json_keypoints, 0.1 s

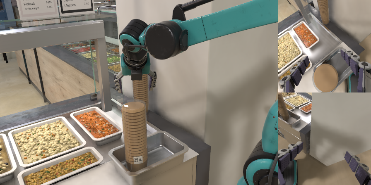R 523 -54 1287, 36 68 -64, 91 -41 8, 116. L 346 551 1204, 59 17 -79, 28 -96 0, 94. Camera -462 355 1523, 90 21 -38, 20 -98 -5
{"right": {"points": [479.4, -136.0, 1362.9, 460.9, -26.4, 1281.1, 584.6, -81.9, 1291.9]}, "left": {"points": [275.0, 529.9, 1299.0, 361.5, 495.9, 1204.2, 329.8, 605.1, 1204.3]}}

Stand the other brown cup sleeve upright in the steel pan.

{"right": {"points": [479.1, -136.1, 1362.8, 460.6, -26.5, 1281.2, 584.4, -81.9, 1292.1]}, "left": {"points": [342.5, 539.7, 1303.1, 433.9, 506.7, 1212.6, 402.5, 616.0, 1212.4]}}
